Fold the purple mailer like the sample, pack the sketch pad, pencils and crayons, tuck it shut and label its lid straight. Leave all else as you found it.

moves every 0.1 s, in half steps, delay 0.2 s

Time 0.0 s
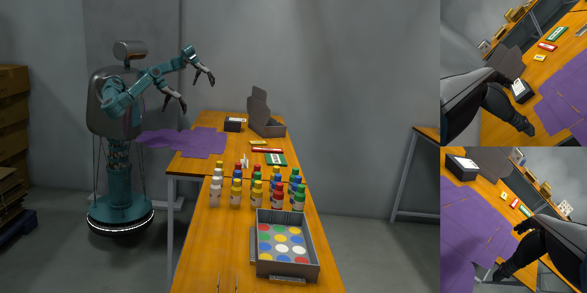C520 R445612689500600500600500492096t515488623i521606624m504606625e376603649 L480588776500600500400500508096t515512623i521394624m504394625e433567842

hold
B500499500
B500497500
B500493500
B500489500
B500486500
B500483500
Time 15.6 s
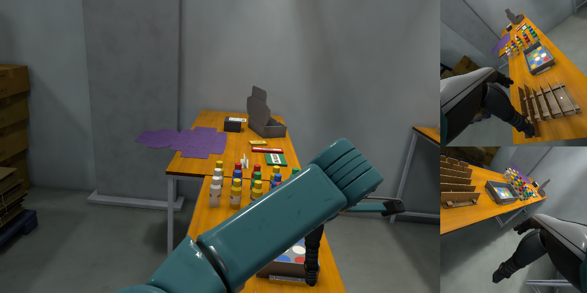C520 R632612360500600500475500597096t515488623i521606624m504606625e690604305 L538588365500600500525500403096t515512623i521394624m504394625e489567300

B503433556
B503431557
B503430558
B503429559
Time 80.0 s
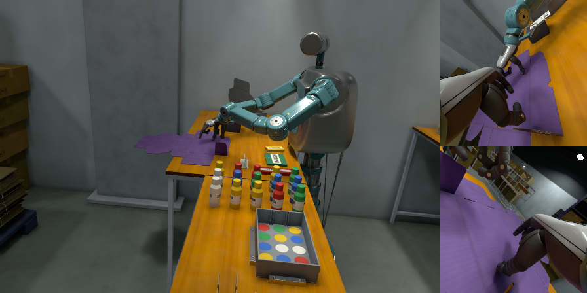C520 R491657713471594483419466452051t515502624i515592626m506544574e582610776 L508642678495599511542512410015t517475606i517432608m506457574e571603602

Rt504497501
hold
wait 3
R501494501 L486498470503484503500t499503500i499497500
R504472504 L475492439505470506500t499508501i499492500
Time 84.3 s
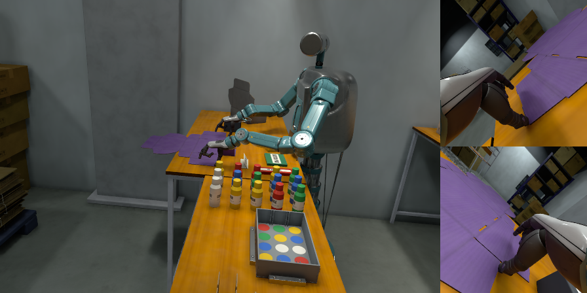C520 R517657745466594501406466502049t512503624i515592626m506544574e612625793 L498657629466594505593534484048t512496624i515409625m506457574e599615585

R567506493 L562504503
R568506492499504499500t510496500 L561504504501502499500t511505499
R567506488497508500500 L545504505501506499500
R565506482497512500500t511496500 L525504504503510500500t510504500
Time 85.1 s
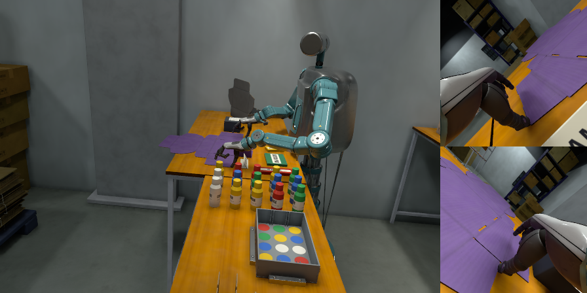C520 R544657744466594504407466510050t512503624i515592626m506544574e630628796 L516657628466594508591534476051t514498624i515409625m506457574e612610576

R522506485 L498506504503504500500
Rt515497500 Lt510499501
R502506490t515497500 Lt510498500
hold
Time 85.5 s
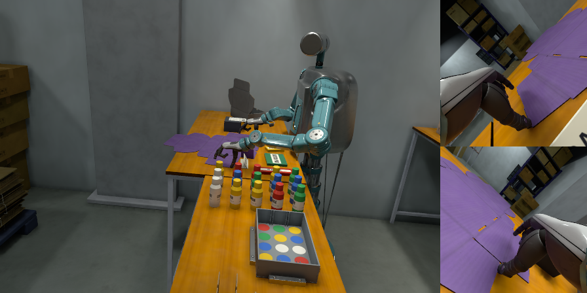C520 R552657741466594507408466517052t513501624i515592626m506544574e635631792 L515657628467594510589534469053t515501624i515409625m506457574e610607574

R500506492t516497500 L501506504t510497500
R503504500 L499506496
R505504509t517497500 L495504488t509497500
R505502512 L495502486t508496500
R504498510 L495498486t505497500
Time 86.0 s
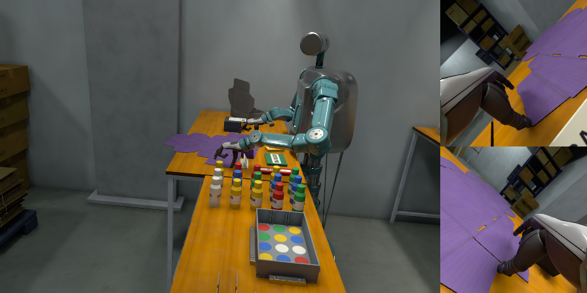C520 R553657741467594507407466516051t515502624i515592626m506544574e635630793 L515657627468594510589534469052t517500624i515409625m506457574e610606573

R503488506t506498500 L498486491t502498501
R501476501t504499500 L499472499t500499501
R500466500t501500500 L501464501t498499500
R500462500t491502500 L501464501t495500500
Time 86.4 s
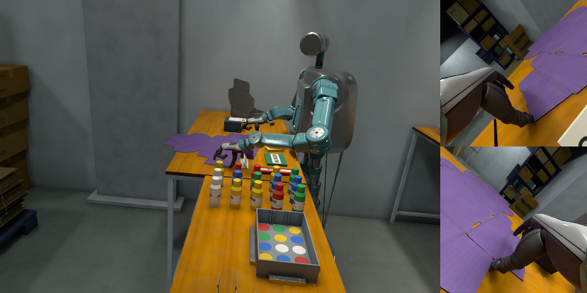C520 R554656744467594506408466517054t528499624i515592626m506544574e637629795 L514656625468594511589534470049t523497624i515409625m506457574e610604572

R500476500t487503500 L500476500t494501500
R499492499t489502500 Lt495502500
Rt494501500
R500500500
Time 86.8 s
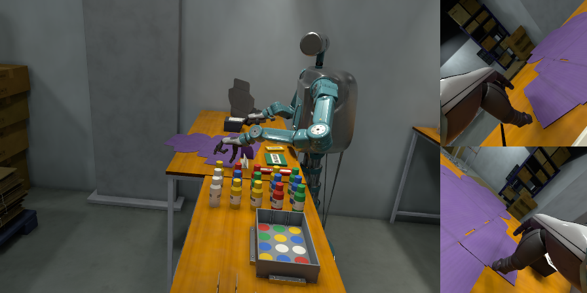C520 R554650744466594506408466518052t521501624i515592626m506544574e635629795 L514649625468594511589534470049t518497625i515409625m506457574e610601570

hold
hold
L500498500
hold
hold
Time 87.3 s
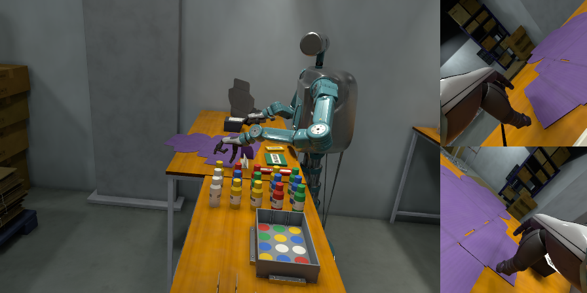C520 R554649744466594506408466518051t516502624i515592626m506544574e635629795 L514649625468594511589534470050t516498625i515409625m506457574e610601570

hold
R500502500503486497500t500503498i500496496e492484524 L500460500
R499504499503472494500t500508492i500490487 L500420500
R500504500502466493500t500513483i500488482 L500404500
R499504499502466493500i501490487 L501412507500502500500
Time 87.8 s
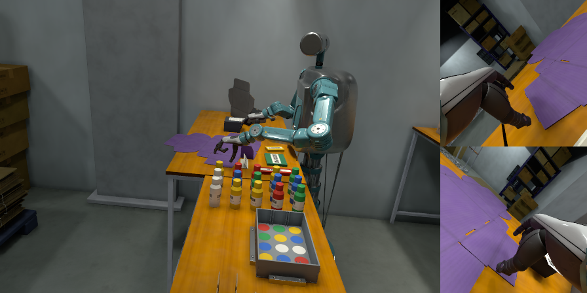C520 R554650743467594505407466514049t516503624i515590625m506544574e634628797 L514646625467594511589534470050t516498625i515409625m506457574e609599569

R499504499502466493500t500510490i501490494 L504442543500510500500
R499504499503466494500t501510496i501491499 L503476581500516500500
R499506499502466493500t500502500i500498499 L504492602500520500500
R499504499502466493500t500507498i501492497m500500498 L503494605500520500500
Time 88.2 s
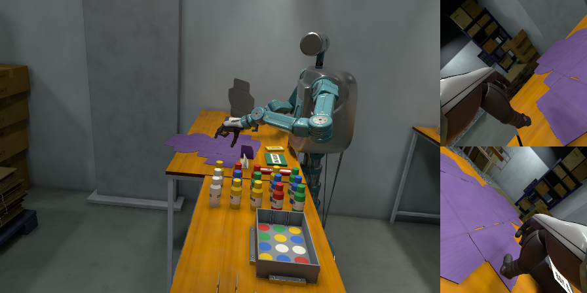C520 R554650743471596499405471489028t516517608i516575608m506544574e632620806 L514628628468594512588534467050t516498625i515409625m506457574e607592567

R500504497502466493500t500501500i500498500m501500500 L505494604500520500500e447536548
R500504497502466493500 L505494604501520499500
R499504499502466493500t501499500i500500501m500500501 L504494602500520500500
R499506499502466493500t501507497i501493497m500500498 L504494602500520500500
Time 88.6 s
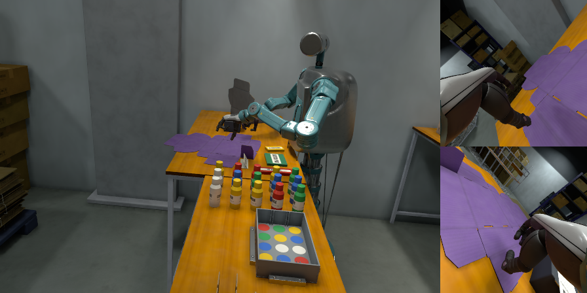C520 R554652742477597495409476465016t516524606i517567606m506544573e629612813 L515627650470594516582534455050t516498625i515409625m506457574e596602576

R497504497502466493500t501501500i500501500m499500500 L504494602500520500500
R497504497502466493500t500500501 L504494596500518500500
R499504499502466493500m500500501 L503496560501512501500
R499504499502466493500 L500498521
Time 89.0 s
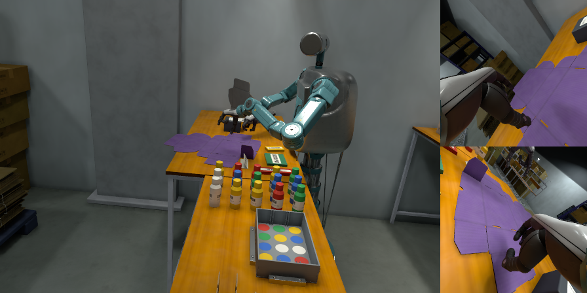C520 R554653741483598492420481443012t517527605i518564606m506544573e625604818 L516626673473594520575534443050t516498625i515409625m506457574e585608590

R500504497502466493500 L501500501
R499504496503468494500
R500502497502478496500
hold
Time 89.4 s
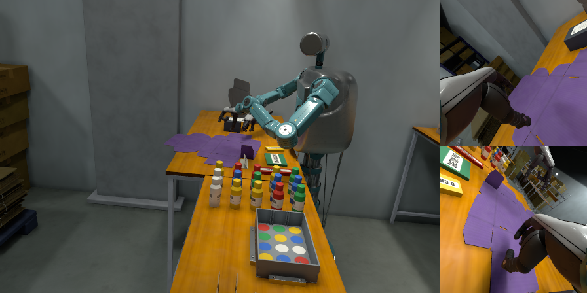C520 R554654741490599490436486425016t517525607i517569607m506544574e619599819 L516625681473594522572535439050t516498625i515409625m506457574e581609595

hold
R500500500
B499501499
B499508489
